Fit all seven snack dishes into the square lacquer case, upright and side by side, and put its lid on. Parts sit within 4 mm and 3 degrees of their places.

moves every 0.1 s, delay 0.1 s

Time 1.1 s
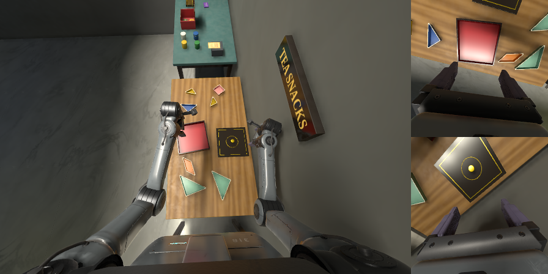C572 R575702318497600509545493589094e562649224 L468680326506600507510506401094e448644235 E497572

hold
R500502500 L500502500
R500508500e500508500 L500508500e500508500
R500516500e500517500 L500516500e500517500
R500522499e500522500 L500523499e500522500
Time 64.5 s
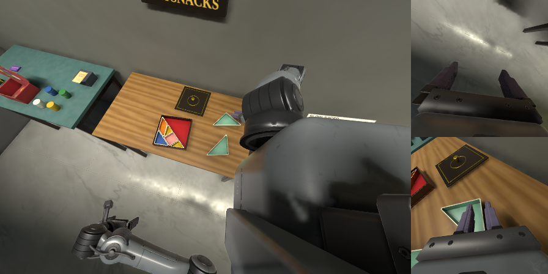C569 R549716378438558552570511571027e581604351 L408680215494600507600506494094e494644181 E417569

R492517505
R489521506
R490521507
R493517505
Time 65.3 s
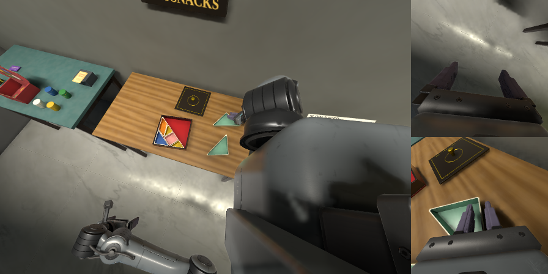C569 R544728381437558552570512571027e579614345 L408680215494600507600507494094e494644181 E417569

R501500500500499500474
R500500500
hold
hold
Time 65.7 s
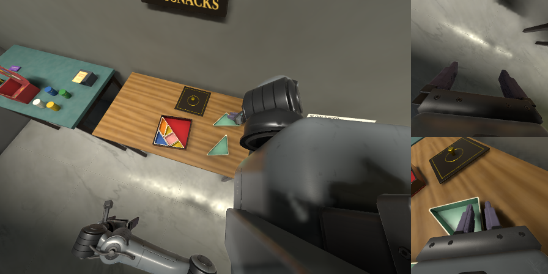C569 R544728381437558552569512571023e579614345 L408680215494600507600506494094e494644181 E417569

hold
hold
hold
hold
R500493500
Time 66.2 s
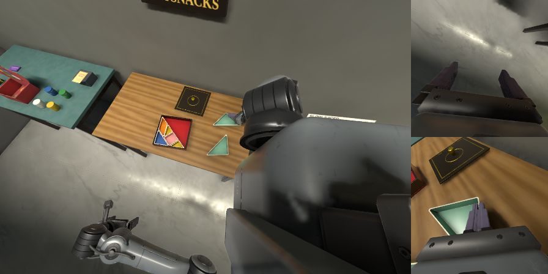C569 R544728381437558552569512571002e579614345 L408680215494600507600506494094e494644181 E417569

R499485500
R496476500500499500500
R489471497500496500500
R477473494500491500500
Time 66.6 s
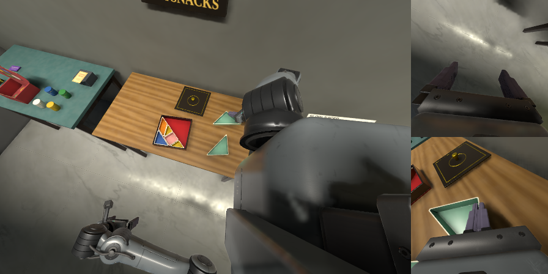C569 R543720381437558551569511572002e579609350 L408680215494600507600506494094e494644181 E417569

R466479491500486501500
R456489487500482501500
R449497485500480501500
R447499484500479501500
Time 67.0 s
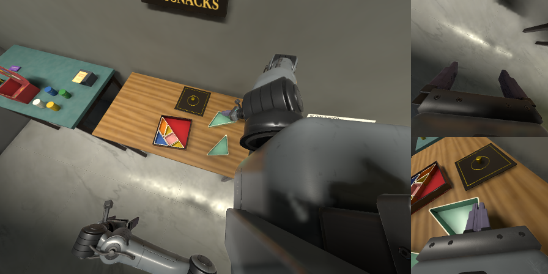C569 R527713376427558536551511586002e573600359 L408680215494600507600506494094e494644181 E417569

R448499484500479500500
R448500484499479500500
R448500483499478500500
R449499483500478500500
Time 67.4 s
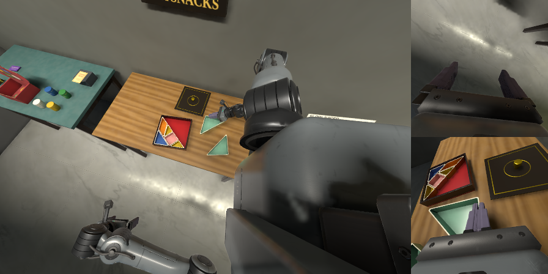C569 R503713369419557511521511597002e564599364 L408680215494600507600507494094e494644181 E417569

R449499484500479500500
R450500484499479499500
R450500484499478499500
R450499485500478500500
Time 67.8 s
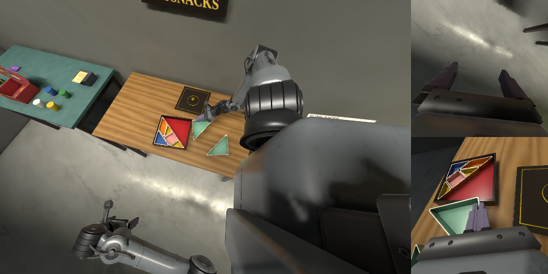C569 R481713361420558484488511599002e554598367 L408680215494600507600507494094e494644181 E417569

R451499484500479500500
R452501484500480500500
R454503485500480499500
R461504488500483499500
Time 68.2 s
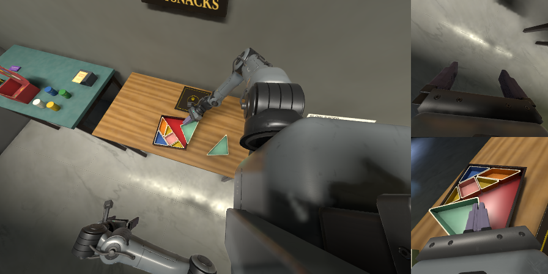C569 R459713354429558459457511590002e544602367 L408680215494600507600507494094e494644181 E417569

R469505491500487500500
R482505494499492500500
R491503497500496499500
R497502499500498499500
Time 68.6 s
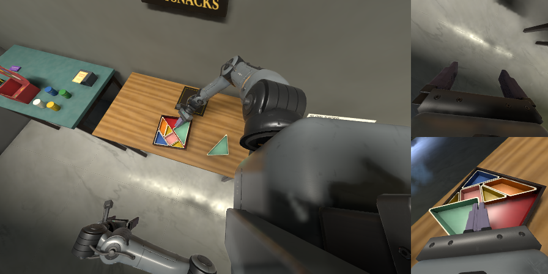C569 R448715351437557447442511581002e531609364 L408680215494600507600507494094e494644181 E417569

hold
hold
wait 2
R500503500
R500508499
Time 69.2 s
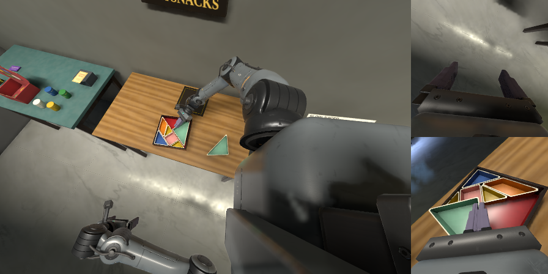C569 R447716350438558447441512580002e530609363 L408680215494600507600506494094e494644181 E417569

R500513499
R500515500
R500515500
R500515500
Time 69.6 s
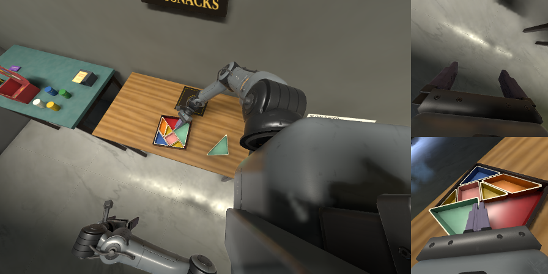C569 R447721350438558446441512580002e528613360 L408680215494600507600506494094e494644181 E417569

R500512500
R500509500
hold
R500501500
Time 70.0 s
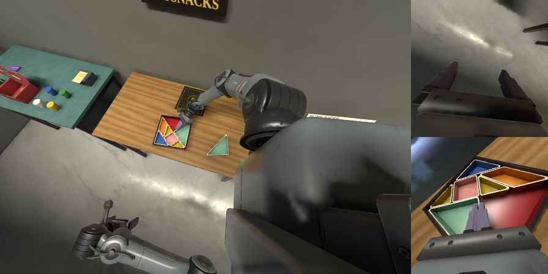C569 R447726350438558447441512580002e525618356 L408680215494600507600506494094e494644181 E417569

hold
hold
R500500500
hold
hold
hold
R500500500500500500514
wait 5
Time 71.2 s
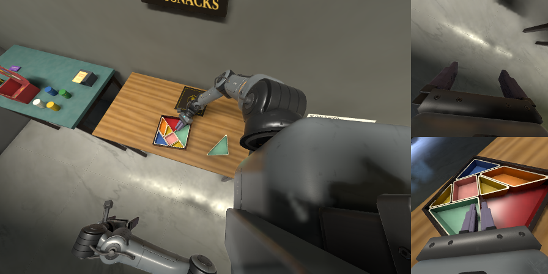C569 R447726350438558447441512580016e525618356 L408680215494600507600506494094e494644181 E417569

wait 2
R500493500
R501485500
R507477499502500499500
R514473494504499497500
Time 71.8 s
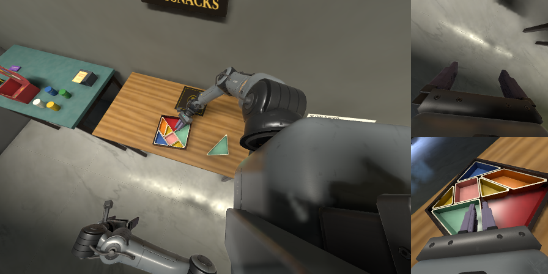C569 R447723350438558447442512580016e527616359 L408680215494600507600506494094e494644181 E417569

R528479487507498494500
R539489481510498491533
R547497477512497489500
R550501475513496489500
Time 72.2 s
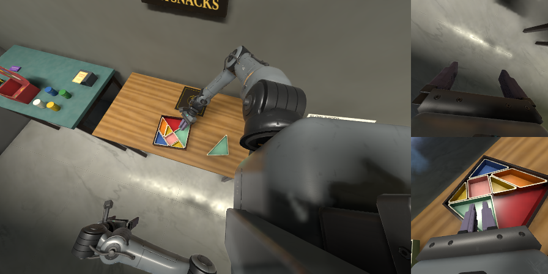C569 R459714345445569453441508580016e536599369 L408680215494600507600506494094e494644181 E417569

R552503475514496489500
R553503476514496488500
R553502476513496487500
R552502477513496487500
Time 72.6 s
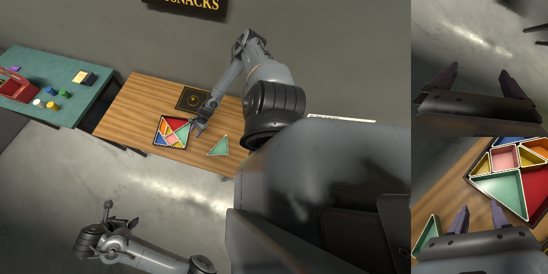C569 R482715335460586467437501578049e541588373 L408680215494600507600506494094e494644181 E417569

R552502477513496487500
R552503477512496487500
R552505476512495487500
R550507477512495487500
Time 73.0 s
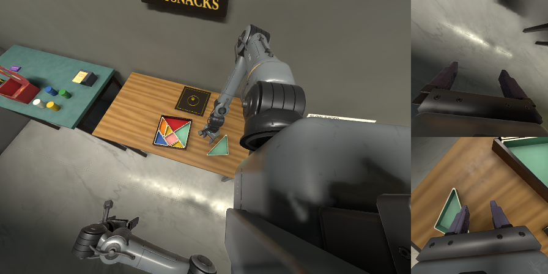C569 R505716325480596483433499574049e543586373 L408680215494600507600506494094e494644181 E417569

R544508481511496489500
R535509485508497491500
R523508490505498494500
R511506495503499497500
